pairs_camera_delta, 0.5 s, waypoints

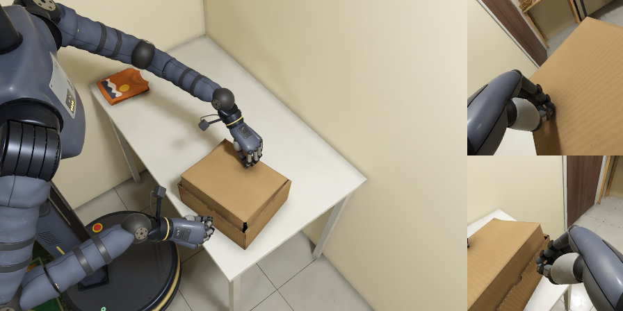R -79 184 1074, 31 -9 95, 90 36 -26, 0, tips 15 43 124, 21 53 126, 4 50 125, -13 51 122, -27 53 109. L 40 26 1215, 4 71 70, -72 -46 52, 0, tips 14 -44 122, 21 -53 125, 4 -50 125, -12 -51 121, -28 -53 110. Base. Camera 1933, 0 -59 -81

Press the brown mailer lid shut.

R: position x=+7 y=+5 z=-15 rotation rx=+0.3 ry=-0.9 rz=-1.1 thumb thumb_x=+1 thumb_y=+3 thumb_z=-1 index index_x=+0 index_y=-1 index_z=+0 middle middle_x=+0 middle_y=-1 middle_z=+0 ring ring_x=+0 ring_y=+1 ring_z=+0 little little_x=+0 little_y=+0 little_z=+0 | L: position x=-1 y=+3 z=+3 rotation rx=+0.3 ry=-0.2 rz=+0.2 thumb thumb_x=-1 thumb_y=-1 thumb_z=+0 index index_x=+0 index_y=+1 index_z=-1 middle middle_x=+0 middle_y=+1 middle_z=-1 ring ring_x=+0 ring_y=+0 ring_z=+0 little little_x=+0 little_y=+0 little_z=+0
